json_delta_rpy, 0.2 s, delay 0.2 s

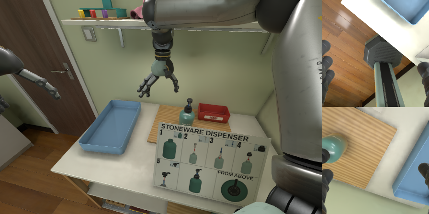R 581 -199 341, 0 0 -100, 5 100 0, 119, tips 0 -69 145, 23 102 129, 0 67 147, -23 102 129. L 543 242 418, -4 -5 -100, 7 -100 4, 119, tips 0 69 145, 23 -67 147, 0 -67 147, -23 -67 147. Base. Head -20 38. Camera 136 -28 623, 74 -27 -61, -34 -94 0

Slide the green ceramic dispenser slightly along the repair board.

{"right": {"position": {"x": -2.2, "y": -8.6, "z": -4.3}, "rotation": {"roll": 0.1, "pitch": 0.0, "yaw": -5.4}, "grip": 0.72, "thumb": {"thumb_x": 0.0, "thumb_y": 2.2, "thumb_z": -0.9}, "middle": {"middle_x": 0.0, "middle_y": -6.6, "middle_z": -1.0}}, "left": {"position": {"x": 9.5, "y": -38.9, "z": -23.0}, "rotation": {"roll": -3.2, "pitch": 3.7, "yaw": 6.5}, "grip": 0.89, "thumb": {"thumb_x": 0.0, "thumb_y": 7.4, "thumb_z": -1.7}, "index": {"index_x": 0.0, "index_y": -0.3, "index_z": -0.9}, "middle": {"middle_x": 0.0, "middle_y": -0.3, "middle_z": -0.9}, "ring": {"ring_x": 0.0, "ring_y": -0.3, "ring_z": -0.9}}}
